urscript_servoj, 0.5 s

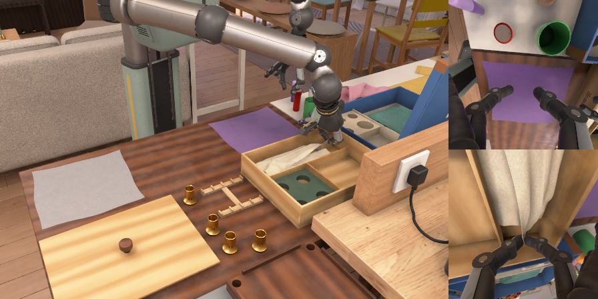R joints 91 -8 -123 31 -51 50 -21, 682 61 862, -9 43 -90, -97 18 18, 0, tips 0 -8 144, 23 102 129, 0 8 144, -23 102 130. L joints 115 39 -118 120 -66 13 -25, 452 161 925, -2 -9 -100, 97 -26 0, 30, tips 0 25 144, 23 -102 129, 0 -23 147, -23 -102 129. Torso joints 697. Base. Camera 1177 -901 1505, -58 60 -55, 72 70 0
servoj([1.5839, -0.1332, -2.1539, 0.5349, -0.8920, 0.8653, -0.3662]) # right
rq_move(255) # right
set_thumb([0.000, -0.008, 0.144]) # right
set_index([0.023, 0.102, 0.129]) # right
set_middle([0.000, 0.008, 0.144]) # right
set_ring([-0.023, 0.102, 0.130]) # right
servoj([2.0145, 0.6827, -2.0596, 2.1029, -1.1434, 0.2305, -0.4446]) # left
rq_move(194) # left
set_thumb([0.000, 0.025, 0.144]) # left
set_index([0.023, -0.102, 0.129]) # left
set_middle([0.000, -0.023, 0.147]) # left
set_ring([-0.023, -0.102, 0.129]) # left
set_torso([0.697])
set_base([0.000, 0.000, 0.0000])

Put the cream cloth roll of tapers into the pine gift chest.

servoj([1.6057, -0.0937, -2.1021, 0.5888, -0.9006, 0.7952, -0.3872]) # right
set_thumb([0.000, -0.005, 0.143]) # right
set_middle([0.000, 0.006, 0.143]) # right
set_ring([-0.023, 0.105, 0.126]) # right
set_index([0.023, -0.103, 0.130]) # left
set_base([0.000, 0.000, -0.0001])
